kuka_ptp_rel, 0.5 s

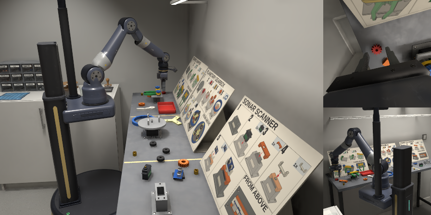R joints -14 47 77 0 56 28, 551 120 39, -1 0 -100, -24 -97 1, 50. Torso joints 513. Base. Camera -73 -1557 529, 32 89 -33, 94 -35 -1

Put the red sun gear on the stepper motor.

PTP_REL {A1 0.09, A2 0.99, A3 0.35, A4 0.33, A5 -1.40, A6 -6.83}
